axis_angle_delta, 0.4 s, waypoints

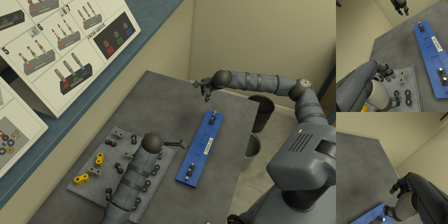R 641 -238 163, 0 0 -100, 92 -38 0, 18, tips 15 24 125, 16 70 126, 6 44 74, -10 40 66, -21 39 59. L 510 112 161, 0 -1 -100, -80 61 0, 42, tips 15 -18 124, 24 -76 126, 6 -75 125, -10 -40 66, -21 -39 59. Base. Camera 0 452 1056, 55 -40 -74, -59 -81 1

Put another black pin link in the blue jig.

right position: 0.0 0.0 0.0; gripper: 1.8; thumb: 0.0 0.0 0.0; index: 0.0 0.0 0.0; middle: 0.0 0.0 0.0; ring: 0.0 0.0 0.0; little: 0.1 0.0 -0.1
left position: 7.1 8.6 -1.8; rotation: 0.04 -0.01 1.00 19.3; gripper: 4.2; thumb: 0.0 0.0 0.0; index: 0.0 0.1 0.0; middle: 0.0 0.0 0.0; ring: 0.0 0.0 -0.1; little: 0.0 0.0 0.0
base: 0.0 0.0 0.0
